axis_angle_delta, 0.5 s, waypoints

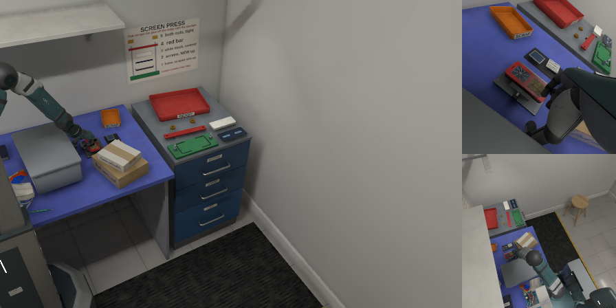R 295 -445 62, 17 22 -96, 8 -98 -21, 34, tips 16 13 110, 15 80 111, 6 44 74. Base. Camera -1228 -137 1343, 59 -47 -66, -55 -83 9

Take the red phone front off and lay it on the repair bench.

position: 0.4 -5.6 -0.9; rotation: -0.75 -0.52 -0.41 15.7; gripper: 3.4; thumb: 0.0 0.0 0.0; index: 0.0 0.0 0.0; middle: 0.0 0.0 0.0
base: 0.0 0.0 0.0
